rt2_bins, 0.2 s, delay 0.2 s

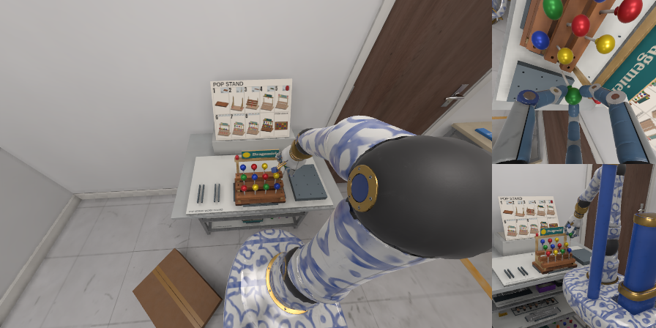R 452 -57 207, 44 -2 -90, 90 1 44, 21, tips 0 -19 145, 16 9 145, -16 9 145. Base. Camera 16 146 738, 64 -4 -77, -7 -100 0

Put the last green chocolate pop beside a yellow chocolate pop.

0 133 132 125 128 128 128 243 128 128 128 128 128 128 128 128 128 128 128 128
